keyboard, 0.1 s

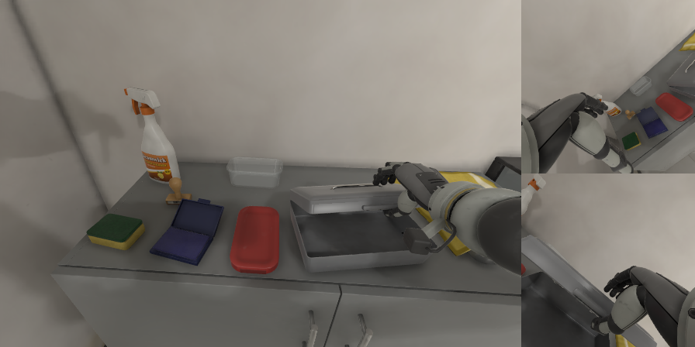R 221 248 326, -5 82 57, -7 -58 81, 44, tips 12 10 105, 18 67 106, 3 67 105, -10 68 102, -23 69 92. L -212 -53 217, 0 100 0, -7 0 -100, 81, tips 13 10 103, 18 -89 104, 3 -89 105, -11 -90 102, -24 -88 86. Camera 393, 0 53 85, 100 0 0

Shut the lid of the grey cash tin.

R> d1 f3 s2 z7
